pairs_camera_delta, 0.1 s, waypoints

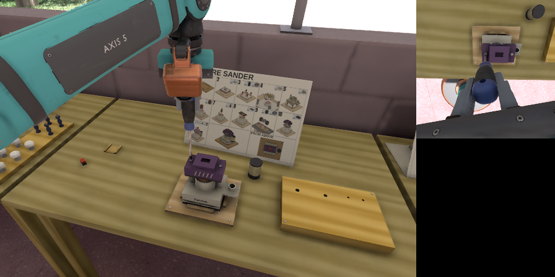R -46 -80 561, -1 80 60, 100 1 1, 31. Camera 1434, 1 -80 -60

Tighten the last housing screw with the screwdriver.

position x=+0 y=-1 z=-1 rotation rx=+0.7 ry=-45.2 rz=-34.6 grip=-9
